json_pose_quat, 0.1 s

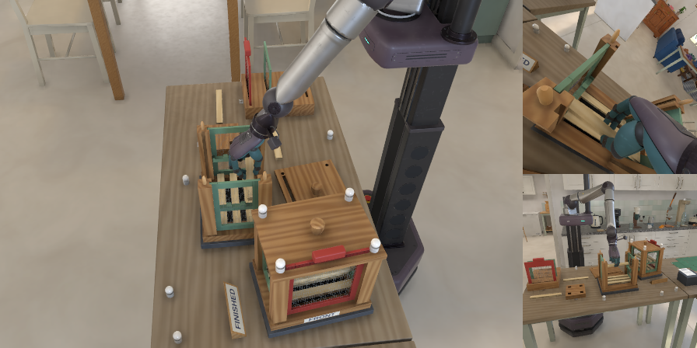R 499 291 978, -17 -1 -98, 98 1 -17, 16, tips 15 31 124, 23 62 125, 5 62 125, -10 43 56, -22 42 51. Base. Camera 556 1204 1915, -7 -69 -72, -100 10 0
{"arm": {"position": [0.499, 0.291, 0.978], "rotation": [0.060, -0.700, -0.709, 0.063], "gripper": 0.016, "thumb": [0.015, 0.031, 0.124], "index": [0.023, 0.062, 0.125], "middle": [0.005, 0.062, 0.125], "ring": [-0.010, 0.043, 0.056], "little": [-0.022, 0.042, 0.051]}, "base": [0.000, 0.000, 0.000]}

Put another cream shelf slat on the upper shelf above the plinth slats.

{"arm": {"position": [0.498, 0.290, 0.978], "gripper": 0.000, "thumb": [0.021, 0.065, 0.109], "index": [0.021, 0.045, 0.118], "middle": [0.005, 0.046, 0.117], "little": [-0.021, 0.042, 0.051]}}
